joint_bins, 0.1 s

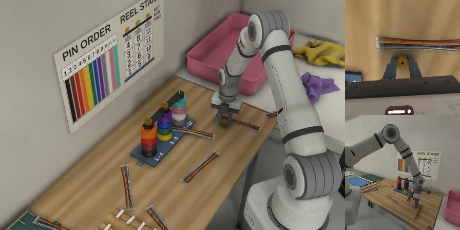R joints 97 54 98 0 29 34, -7 -551 796, 0 0 -100, -75 66 0, 25. Torso joints 549. Base. Camera 627 495 1896, -27 -70 -66, -93 36 1

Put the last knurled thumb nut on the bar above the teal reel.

128 125 129 128 130 114 44 128 128 128 128
